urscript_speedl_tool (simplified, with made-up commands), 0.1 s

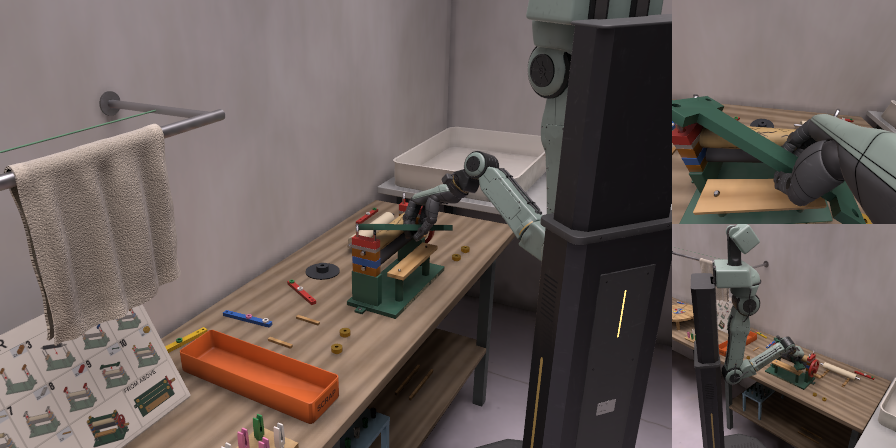R 198 703 1577, -33 91 -25, -59 1 81, 0, tips 21 49 145, 31 72 149, 8 62 145, -13 49 74. Base. Camera 866, -1 39 92, 100 3 0

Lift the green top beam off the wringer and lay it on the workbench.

speedl(in_tool([0.007, -0.004, -0.020, 0.00, 0.00, 0.00]), a=5)
rq_move(255)
set_thumb([-0.003, -0.032, 0.020])
set_index([0.000, 0.012, 0.005])
set_middle([0.001, 0.015, 0.010])
set_ring([0.000, 0.007, -0.012])
set_base([0.000, 0.000, 0.00])
